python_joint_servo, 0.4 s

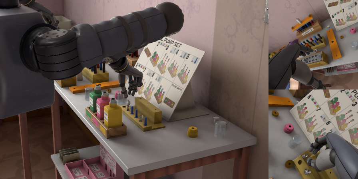R joints 102 12 -120 105 -132 62 -78, 529 29 889, 6 0 -100, 98 18 6, 18, tips 15 30 124, 24 63 125, 6 63 125, -10 40 66, -21 39 60. L joints 0 73 35 130 77 -96 29, 398 395 1080, 0 0 -100, -100 0 0, 96, tips 15 12 123, 21 -106 124, 4 -106 125, -13 -107 122, -28 -104 102. Torso joints 671. Base. Camera -428 -1013 1413, 65 68 -34, 73 -68 1
right.servo_j([1.776, 0.207, -2.093, 1.837, -2.300, 1.074, -1.362])
right.gripper.move(0.018)
right.move_thumb(0.015, 0.030, 0.124)
right.move_index(0.024, 0.063, 0.125)
right.move_middle(0.006, 0.063, 0.125)
right.move_ring(-0.010, 0.040, 0.066)
right.move_little(-0.021, 0.039, 0.060)
left.servo_j([-0.006, 1.276, 0.608, 2.268, 1.351, -1.670, 0.511])
left.gripper.move(0.096)
left.move_thumb(0.015, 0.012, 0.123)
left.move_index(0.021, -0.106, 0.124)
left.move_middle(0.004, -0.106, 0.125)
left.move_ring(-0.013, -0.107, 0.122)
left.move_little(-0.028, -0.104, 0.102)
torso.move(0.671)
base.move(0.000, 0.000, 0.000)

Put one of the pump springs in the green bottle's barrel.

right.servo_j([1.739, 0.214, -2.081, 1.821, -2.333, 1.070, -1.378])
right.move_thumb(0.015, 0.030, 0.125)
right.move_ring(-0.010, 0.040, 0.065)
left.servo_j([-0.005, 1.278, 0.607, 2.266, 1.353, -1.670, 0.511])
